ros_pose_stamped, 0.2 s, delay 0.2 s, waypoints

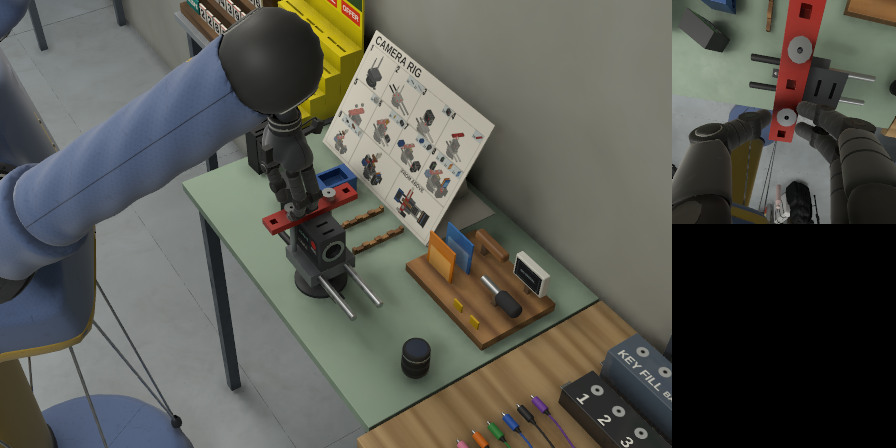R 553 8 211, 0 -1 -100, 46 -89 1, 31, tips 0 -28 176, 15 26 178, -15 26 178. Base. Camera 406 -1204 1342, 14 70 -70, 98 -20 -1
pose: {position: {x: 0.5533, y: 0.0078, z: 0.2115}, orientation: {x: 0.972, y: 0.235, z: 0.001, w: 0.003}}
gripper: {position: 0.0314}
thumb: {thumb_x: 0.0000, thumb_y: -0.0278, thumb_z: 0.1762}
index: {index_x: 0.0152, index_y: 0.0261, index_z: 0.1780}
middle: {middle_x: -0.0152, middle_y: 0.0262, middle_z: 0.1778}
base: {forward: 0.0000, left: 0.0000, turn_left: 0.000}

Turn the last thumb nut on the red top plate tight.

pose: {position: {x: 0.5513, y: 0.0074, z: 0.2114}, orientation: {x: 0.898, y: 0.440, z: -0.003, w: 0.001}}
gripper: {position: 0.0316}
thumb: {thumb_x: 0.0000, thumb_y: -0.0286, thumb_z: 0.1762}
index: {index_x: 0.0152, index_y: 0.0253, index_z: 0.1780}
middle: {middle_x: -0.0152, middle_y: 0.0263, middle_z: 0.1777}
base: {forward: -0.0002, left: -0.0005, turn_left: 0.000}
